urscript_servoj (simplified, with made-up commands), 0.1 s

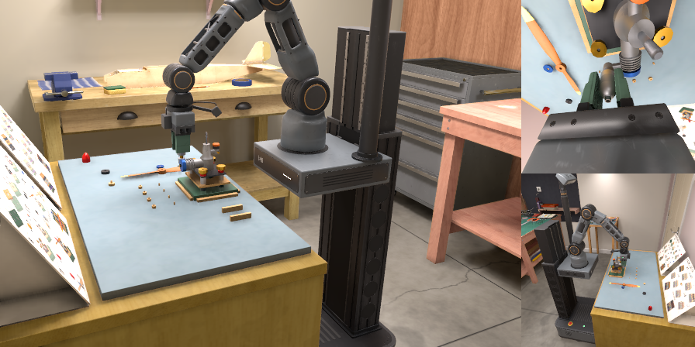R joints 0 18 118 0 44 1, 451 2 137, 0 0 -100, 1 100 0, 22. Torso joints 532. Base. Camera 852 1285 550, -42 -84 -34, -90 44 2
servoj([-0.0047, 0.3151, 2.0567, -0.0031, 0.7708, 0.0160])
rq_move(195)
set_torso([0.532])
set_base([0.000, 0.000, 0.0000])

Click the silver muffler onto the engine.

servoj([-0.0048, 0.3229, 2.0603, -0.0031, 0.7584, 0.0161])
rq_move(255)
set_base([0.000, 0.000, -0.0001])
